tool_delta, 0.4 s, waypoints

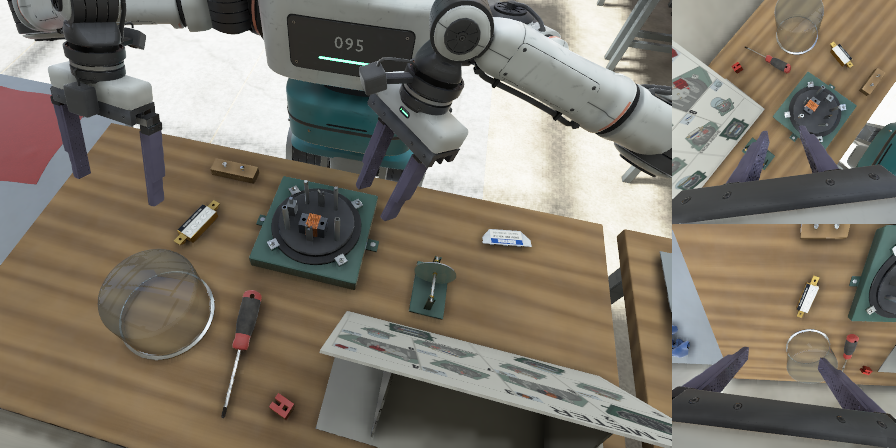R -330 514 408, -14 92 -36, 93 0 -38, 128. L 68 501 376, -25 96 -15, -52 0 86, 56. Base. Camera 1586, 1 84 54, 100 -1 0

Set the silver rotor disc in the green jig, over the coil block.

R500500500500500500500 L438414496482503551478 B500500500
